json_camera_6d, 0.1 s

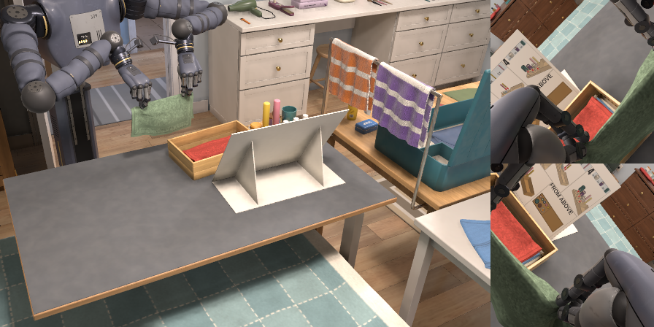R -344 -201 1751, -2 86 52, 81 31 -49, 0, tips 16 38 125, 25 49 125, 6 50 126, -10 43 56, -22 42 51. L -208 -250 1837, -2 85 52, -31 -50 81, 0, tips 15 -37 125, 26 -48 125, 6 -49 125, -10 -43 56, -22 -42 51. Base. Camera 1004, 3 -85 -53
{"right": {"position": [-0.344, -0.201, 1.751], "rotation": [0.585, -0.411, 0.699, 0.811, 0.314, -0.495], "gripper": 0.000, "thumb": [0.016, 0.038, 0.125], "index": [0.025, 0.049, 0.125], "middle": [0.006, 0.050, 0.126], "ring": [-0.010, 0.043, 0.056], "little": [-0.022, 0.042, 0.051]}, "left": {"position": [-0.208, -0.250, 1.837], "rotation": [-0.951, 0.144, -0.273, -0.308, -0.500, 0.809], "gripper": 0.000, "thumb": [0.015, -0.037, 0.125], "index": [0.026, -0.048, 0.125], "middle": [0.006, -0.049, 0.125], "ring": [-0.010, -0.043, 0.056], "little": [-0.022, -0.042, 0.051]}, "base": [0.000, 0.000, 0.000]}

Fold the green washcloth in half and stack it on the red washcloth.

{"right": {"position": [-0.328, -0.216, 1.780], "rotation": [0.599, -0.405, 0.691, 0.800, 0.321, -0.507], "gripper": 0.000, "thumb": [0.019, 0.073, 0.108], "index": [0.019, 0.033, 0.118], "middle": [0.005, 0.035, 0.116], "ring": [-0.011, 0.042, 0.056], "little": [-0.021, 0.041, 0.052]}, "left": {"position": [-0.189, -0.265, 1.866], "rotation": [-0.955, 0.141, -0.262, -0.297, -0.493, 0.818], "gripper": 0.000, "thumb": [0.019, -0.070, 0.109], "index": [0.018, -0.033, 0.118], "middle": [0.005, -0.036, 0.117], "ring": [-0.010, -0.044, 0.056], "little": [-0.021, -0.042, 0.050]}, "base": [0.000, 0.000, 0.000]}
